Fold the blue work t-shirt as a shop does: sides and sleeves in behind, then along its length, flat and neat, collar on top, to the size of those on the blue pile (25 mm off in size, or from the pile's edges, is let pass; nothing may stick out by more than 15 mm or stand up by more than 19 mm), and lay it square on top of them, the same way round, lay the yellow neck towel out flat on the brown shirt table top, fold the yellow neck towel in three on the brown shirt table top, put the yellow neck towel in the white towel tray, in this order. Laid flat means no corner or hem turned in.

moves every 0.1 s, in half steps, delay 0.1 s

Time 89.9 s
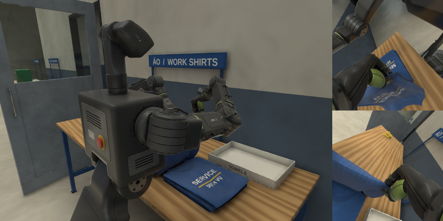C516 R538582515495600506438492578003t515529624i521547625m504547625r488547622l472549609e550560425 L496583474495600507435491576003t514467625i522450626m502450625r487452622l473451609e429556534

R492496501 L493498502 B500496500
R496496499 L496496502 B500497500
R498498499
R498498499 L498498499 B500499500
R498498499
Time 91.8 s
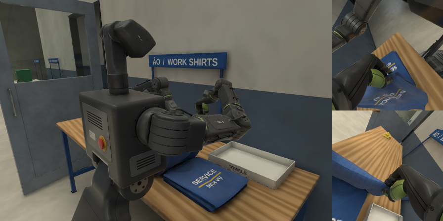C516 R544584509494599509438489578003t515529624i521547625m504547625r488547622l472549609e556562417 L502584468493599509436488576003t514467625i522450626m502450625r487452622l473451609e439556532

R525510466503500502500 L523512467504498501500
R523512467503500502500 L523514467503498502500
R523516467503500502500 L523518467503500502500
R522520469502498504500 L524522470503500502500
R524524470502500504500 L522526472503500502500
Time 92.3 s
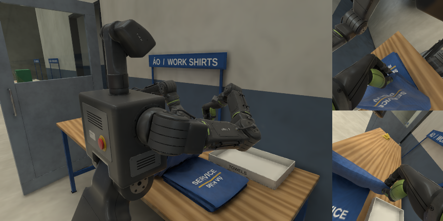C516 R551588500491599512439485577003t515529624i521547625m504547625r488547622l472549609e561568408 L509588459490599512436485575003t514467625i522450626m502450625r487452622l473451609e452557528

R522528472503500502500 L520528472503500502500
R520530472503500502500 L520530472504500501500
R518530474503500502500 L520532472504500501500
R518532474503500502500 L518532474503500502500
R518534474503500502500 L518534474503500502500
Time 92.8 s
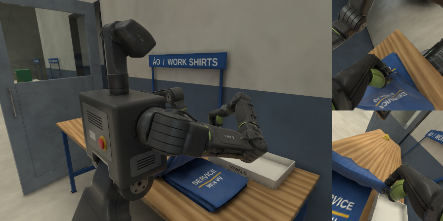C516 R557596493488598515439481577003t515529624i521548625m504547625r488547622l472549609e562575400 L515597452488598515436480574003t514467625i522450626m502450625r487452622l473451609e462560524

R521534473503500502500 L520534475
R520534475503500502500 L520534475502500501500
R518532474503500502500 L520534475503500502500
R518532474 L518532474503500502500
R518532474503500502500 L518532474504500501500
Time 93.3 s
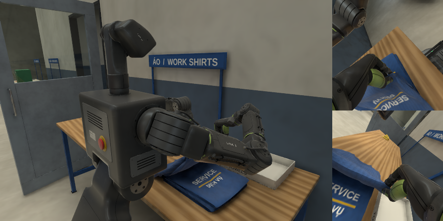C516 R562606487485597518439477576003t515529624i521548625m504548626r488547622l472549609e563581393 L520607446485597518437477574003t514467625i522450626m502450625r487452622l473451609e470565518

R520530475 L520530475504500501500
R520530475503500502500 L520530475503500502500
R521528473 L520530475
R520530472503500502500 L518530474502500501500
R518528474 L519530476504500501500
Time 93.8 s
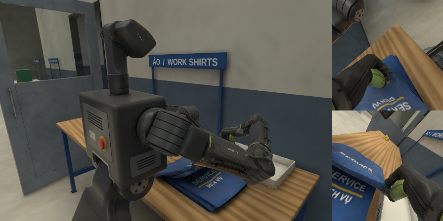C516 R568615480483596520440474575003t515529624i521548625m504548626r488547622l472549609e562586387 L526616439483596521437473573003t514467625i522450626m502450625r487452622l473451609e478569511

R520530475503500502500 L519530476e524506473
R519528476 L520530475502500501500
R517530475502500501500 L520530475503500502500
R519528476504500501500 L517530475503500502500
R519528476 L517528478
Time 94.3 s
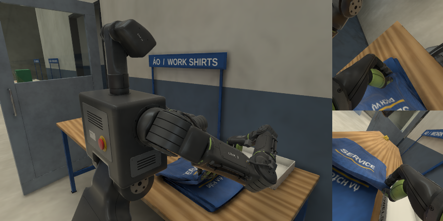C516 R574623473481595523441470575003t515530623i521548625m504548626r488547622l472549609e561589383 L532625433481595524438470572003t514467625i522450626m502450625r487452622l473451609e484572503

R515526478502500501500 L516524480503500500500
R511518483 L511520483
R507512488502500501500 L506514489502500501500
R502506494 L504506495
R498502499 L500500497
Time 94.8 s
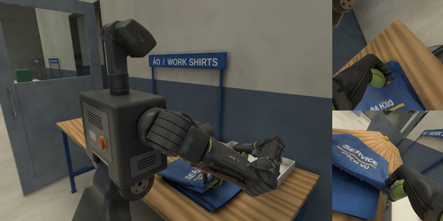C516 R578630468480595526441467574003t515530623i521548625m504548626r488547622l472549609e561591381 L536631428480595526438467572003t514467625i522450626m502450625r487452622l473451609e488575496

R497498500
L497498500
hold
hold
hold
R498496499
hold
hold
R497496500
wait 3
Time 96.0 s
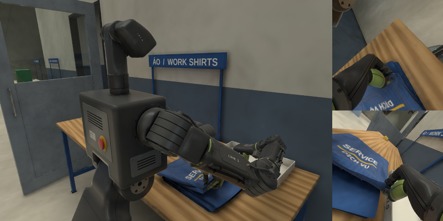C516 R579630468480595526441467574003t515530623i521548625m504548626r488547622l472549609e561591381 L536632427480595526438467572003t514467625i522450626m502450625r487452622l473451609e489575496

hold
R495492503 L495492503
R489484507498500499500 L489484507498500499500
R483474515497500498500 L483474515497500498500
R479464519495500496500 L478464521497500498500
R475458526495500496500 L476458524495500496500
R473454527495500496500 L475454526495500496500
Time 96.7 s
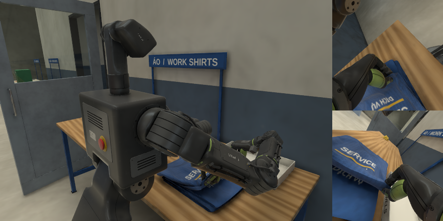C516 R576626471481595524441470575003t515530623i521548625m504548626r488547622l472549609e561590382 L534627430481595524438469572003t514467625i522450626m502450625r487452622l473451609e486574500

R470454528495500496500 L472454529495500496500
R472452526495500496500 L472452529495500496500
R470452528495500496500 L470454528495500496500
R472454529497500495500 L472454526495500496500
R472454529495500496500 L472454529495500496500
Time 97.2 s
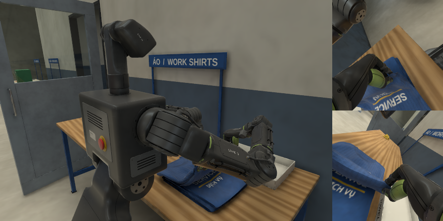C516 R570614478484597519440475576003t515530623i521548625m504548626r488547622l472549609e563586387 L527615437485597519437476573003t514467625i522450626m502450625r487452622l473451609e478569510

R472454529495500496500 L472454529497500498500
R471454530495500496500 L472454529497500498500
R470456528495500496500 L472456529495500496500e465474531
R469456529495500496500 L471456530495500496500e461478530
R471456530497500498500 L471456530497500498500e459484529
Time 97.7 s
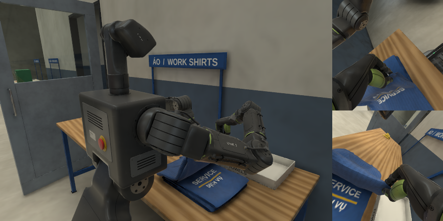C516 R563602486488598515439481577003t515529624i521548625m504548626r488547622l472549609e563580395 L520603445488598515436481574003t514467625i522450626m502450625r487452622l473451609e469564519

R472454529497500498500 L472456529497500498500e462482526
R472456529495500496500 L472456529495500496500
R472456529495500496500 L472454529495500496500
R472456529495500496500 L473454527497500498500
R473454527497500495500 L473454527497500498500
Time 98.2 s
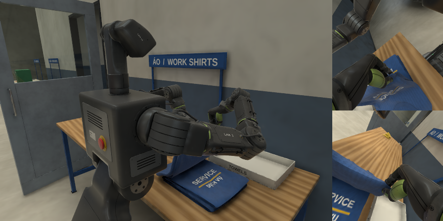C516 R555591495491599511438486578003t515529624i521548625m504548626r488547622l472549609e562572404 L513591454492599511435486575003t514467625i522450626m502450625r487452622l473451609e458559526

R475454526497500495500 L475454526495500496500
R474454523495500496500 L476454524495500496500
R474452523497500498500 L476454524497500498500
R476452524497500498500 L476452524497500498500
R476452524495500496500e481448536 L476452524497500498500
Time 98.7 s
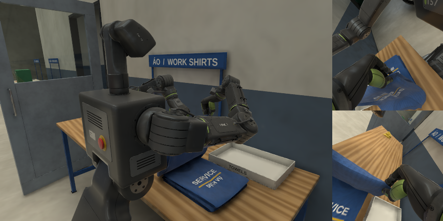C516 R549579502495600507438491578003t515529624i521548625m504548625r488547622l472549609e559562414 L507579461495600507435491575003t514467625i522450626m502450625r487452622l473451609e447554530

R476452524495500496500 L477452523495500496500
R477450523497500498500e478442534 L477450523495500496500
R477450523497500498500e478436528 L479450524497500498500e480492502
R478450521497500495500e475428526 L480450522497500498500e471482508
R479456517e473436524 L481456518497500498500
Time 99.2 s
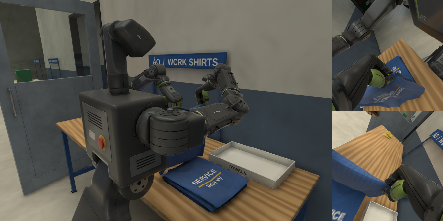C516 R543566510497600503438496578003t515529624i521548625m504547625r488547622l472549609e553547423 L501566469498600503435496576003t514467625i522450626m502450625r487452622l473451609e438550532

R482458514497500498500e467448522 L483460515497500498500
R488470508e471462520 L487470510
R493478505e480472512 L492478507498500499500
R497490500 L497490500
hold
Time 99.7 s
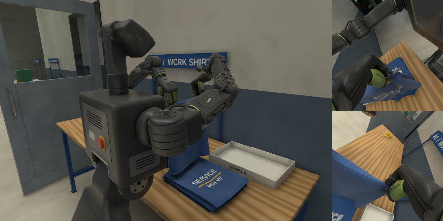C516 R539557514500600500438500578003t515529624i521548625m504547625r488547622l472549609e547534427 L496557473500600500435500576003t514467625i522449626m502450625r487452622l473451609e432546533

hold
hold
hold
hold
R501498493 L501498496
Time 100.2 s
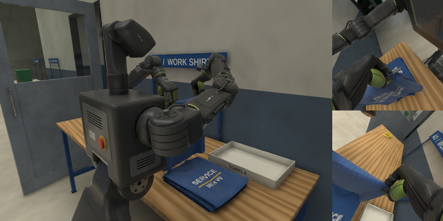C516 R539557514500600500438499578003t515529624i521548625m504547625r488547622l472549609e546533427 L497557473500600500435500576003t514467625i522449626m502450625r487452622l473451609e432546533

L502498494
R501498493
R499498494498500499500
hold
hold
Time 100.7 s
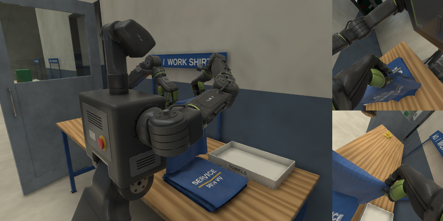C516 R539557514500600500438500578003t515529624i521548625m504547625r488547622l472549609e547534427 L497557473500600500435500576003t514467625i522449626m502450625r487452622l473451609e432546533

hold
hold
hold
hold
hold
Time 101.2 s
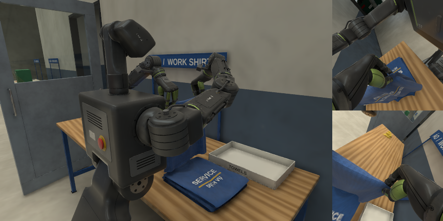C516 R539557514500600500438500578003t515529624i521548625m504547625r488547622l472549609e546533427 L497557473500600500435500576003t514467625i522449626m502450625r487452622l473451609e432546533

hold
hold
hold
hold
hold
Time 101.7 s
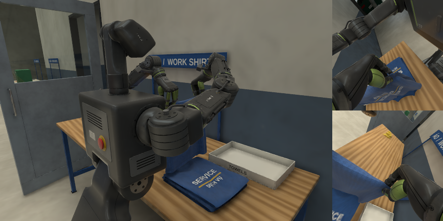C516 R539557514500600500438500578003t515529624i521548625m504547625r488547622l472549609e547533427 L497557473500600500435500576003t514467625i522449626m502450625r487452622l473451609e432546533

hold
hold
hold
hold
hold
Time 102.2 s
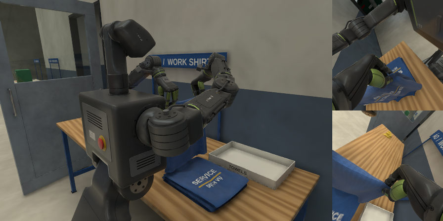C516 R539557514500600500438500578003t515529624i521548625m504547625r488547622l472549609e547533427 L497557473500600500435500576003t514467625i522449626m502450625r487452622l473451609e432546533

hold
hold
hold
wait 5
B501500500
B507500500
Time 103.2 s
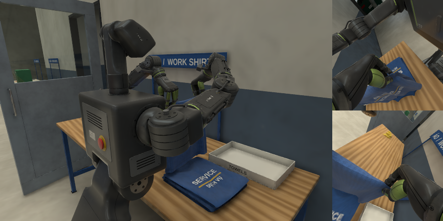C516 R539557514500600500438500578003t515529624i521548625m504547625r488547622l472549609e547533427 L497557473500600500435500576003t514467625i522449626m502450625r487452622l473451609e432546533

B516500500
L506498499 B522500500
B518500500
hold
hold
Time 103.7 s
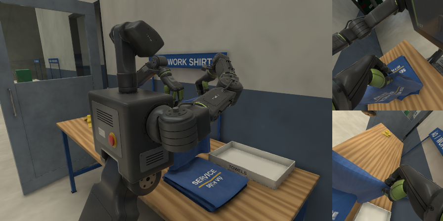C516 R547558520500600499438500578003t515529624i521548625m504547625r488547622l472549609e552533432 L505558479499600500435500576003t514467625i522449626m502450625r487452622l473451609e439546537

hold
hold
R501500496
hold
hold
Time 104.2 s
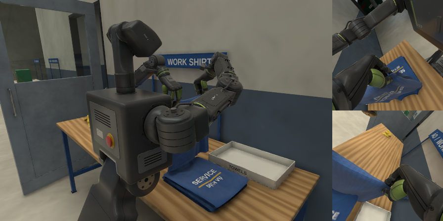C516 R544556518501600500438500578003t515529624i521548625m504547625r488547622l472549609e553533432 L502557477500600500435500576003t514467625i522449626m502450625r487452622l473451609e438546537

hold
hold
hold
hold
L501498498
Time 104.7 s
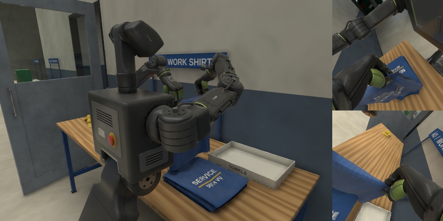C516 R545557518500600500438500578003t515529624i521548625m504547625r488547622l472549609e553534432 L503557478500600500435500576003t514467625i522449626m502450625r487452622l473451609e439546538

hold
R498500496499500502500 L500500497501500498500
R495498493 L496498492502500497500
R492496491498500503500e496492502 L492496488504500495500
R492496488496500505500e497492498 L487496487506500492500
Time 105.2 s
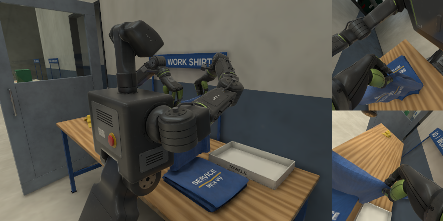C516 R544557518499600499438500578003t515529624i521548625m504547625r488547622l472549609e553534432 L503557477502600501435500576003t514467625i522449626m502450625r487452622l473451609e438546538

R490496487495500506500e497492498 L487498487507500491500
R488498486495500506500e499494502 L487498487507500491500
R490496487495500506500e497496500 L487498487507500491500
R490498487494500508500e495496503 L488498486507500491500
R490496487494500508500e496496499 L488498486507500491500
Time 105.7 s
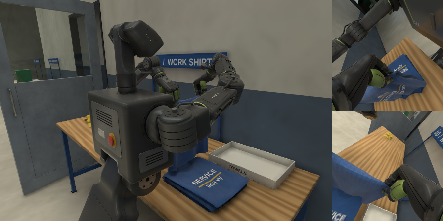C516 R542557516493600494438500578003t515529624i521548625m504547625r488547622l472549609e553532431 L500557475510599508435501576003t514467625i522449626m502450625r487452622l473451609e435545538

R487498487495500506500e498496499 L487498487507500491500
R489498488495500506500e497496500 L487496487507500491500
R492498488495500506500e496496502 L489496488506500492500
R493496489e497496500 L492498491505500494500
R496498492499500502500e497496500 L496498492
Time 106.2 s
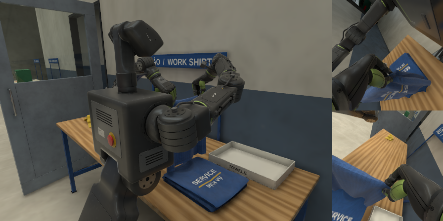C516 R539557514487599490438500578003t515529624i521548625m504547625r488547622l472549609e554531430 L497557473518597514435501576003t514467625i522449626m502449625r487452622l473451609e433543538

R497498495 L498498493501500498500
hold
L500498497
hold
hold
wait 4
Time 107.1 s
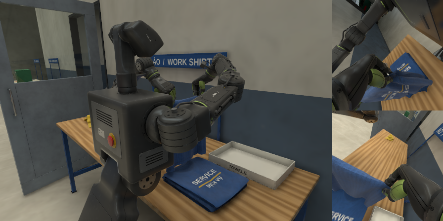C516 R538557513487599489438500578003t515529624i521548625m504547625r488547622l472549609e554530430 L497557473519597515435501576003t514467625i522449626m502449625r487452622l473451609e432543538

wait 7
R499496494501500498500 L500498497499502504500
R499496494504500495500 L501498498495502506500
R501498496505500494500e506492489 L501496498494500508500
R501498496506502492500 L501496498493500509500
R499496494509502492500 L501496498491502511500
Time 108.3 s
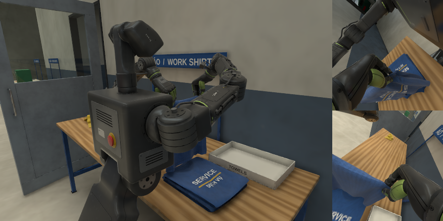C516 R539557513490599492438500578003t515529624i521548625m504547625r488547622l472549609e555529428 L497557473514598511435501576003t514467625i522449626m502449625r487452622l473451609e433544538

R499498494509500492500 L500498497490502513500
R501498496506500492500 L500498500490500513500
R501496496506502492500 L500498500491500511500
R501496496505502494500 L500498500493502509500
R499498494504500495500 L500496497497502508500
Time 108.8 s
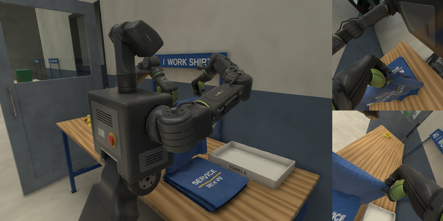C516 R539557513498600499439500579003t515529624i521548625m504547625r488547622l472549609e559528425 L497557473503600502436501577003t514467625i522449626m502449625r487452622l473451609e435545538

R498498496502500497500 L501498496499500504500
L501498496
hold
hold
hold
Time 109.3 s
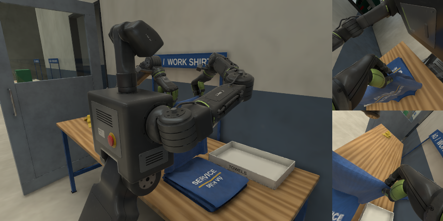C516 R539557513500600500439500579003t515529624i521548625m504547625r488547622l472549609e559528424 L497557473500600501436500577003t514467625i522449626m502449625r487452622l473451609e436546538

hold
B500501500
B500505500
B500513500
B500522500
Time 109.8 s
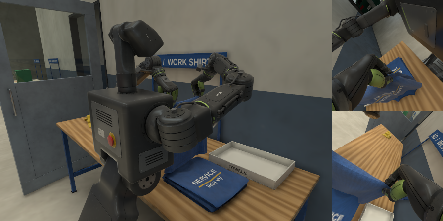C516 R539557514500600500439499579003t515529624i521548625m504547625r488547622l472549609e559528424 L496557474500600501436499577003t514467625i522449626m502449625r487452622l473451609e435546538

B499529500
B499536500
B499543500
B500548500
R498498499 B500551500
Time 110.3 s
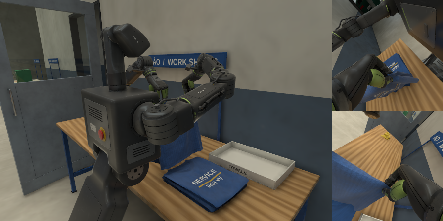C516 R527557529500600500439499579003t515529624i521548625m504547625r488547622l472549609e548528437 L484557489500600501436500577003t514467625i522449626m502449625r487452622l473451609e424546551

B499554500
B499557500
B499558501
B499558501
B499556500
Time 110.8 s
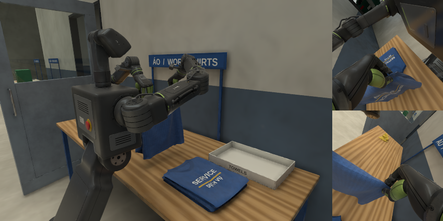C516 R507557553500600500439500579003t515529624i521548625m504547625r488547622l472549609e529528460 L464557513500600501436500577003t514467625i522449626m502449625r487452622l473451609e406546574

B499553500
B499549500
B500544500
B500539500
B500532500
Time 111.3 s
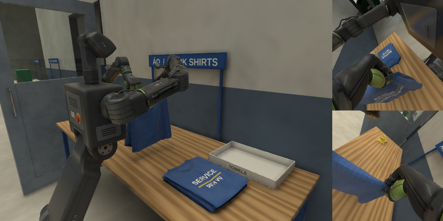C516 R490557574500600500439500579003t515529624i521548625m504547625r488547622l472549609e512528482 L447557534501600501436500577003t514467625i522449626m502449625r487452622l473451609e388545596

B499525500
B499518500
L501496493500500500500 B500509500
hold
hold
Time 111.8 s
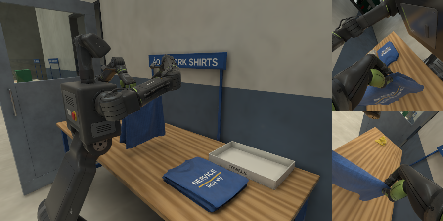C516 R483557582500600500439500579003t515529624i521548625m504547625r488547622l472549609e504528491 L440557542501600500436500577003t514467625i522449626m501449625r487452622l473451609e381545606

hold
hold
hold
hold
hold
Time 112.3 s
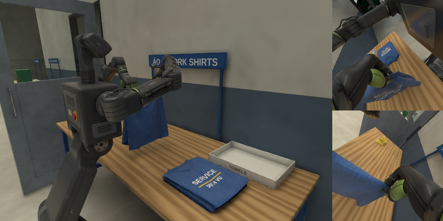C516 R483557581500600500439500579003t515529624i521548625m504547625r488547622l472549609e504528492 L441557541500600500436500577003t514467625i522449626m502449625r487452622l473451609e380546605

hold
hold
hold
R497498498
L497498498
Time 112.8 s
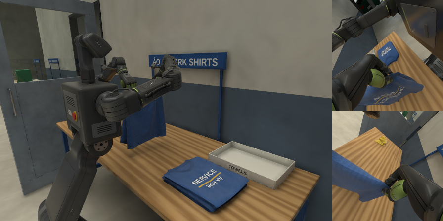C516 R484557581500600500439500579003t515529624i521548625m504547625r488547622l472549609e504528491 L441557541500600500436500577003t514467625i522449626m502449625r487452622l473451609e380546606

hold
hold
hold
hold
hold
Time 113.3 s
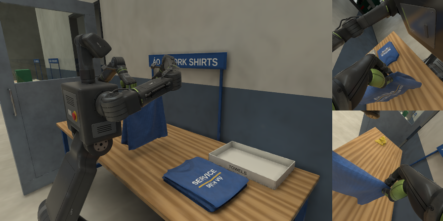C516 R483557581500600500439500579003t515529624i521548625m504547625r488547622l472549609e504528492 L441557541500600500436500577003t514467625i522449626m502449625r487452622l473451609e380546606

hold
hold
hold
hold
hold
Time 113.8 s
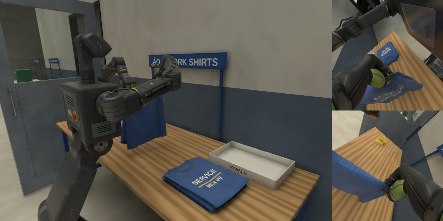C516 R483557581500600500439500579003t515529624i521548625m504547625r488547622l472549609e504528492 L441557541500600500436500577003t514467625i522449626m502449625r487452622l473451609e380546606

hold
hold
hold
hold
hold
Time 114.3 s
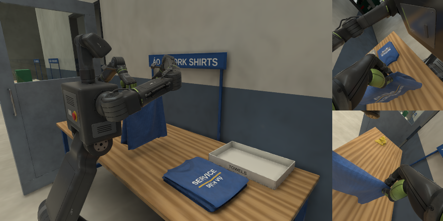C516 R483557581500600500439500579003t515529624i521548625m504547625r488547622l472549609e504528492 L441557541500600500436500577003t514467625i522449626m502449625r487452622l473451609e380546606

hold
hold
hold
hold
hold
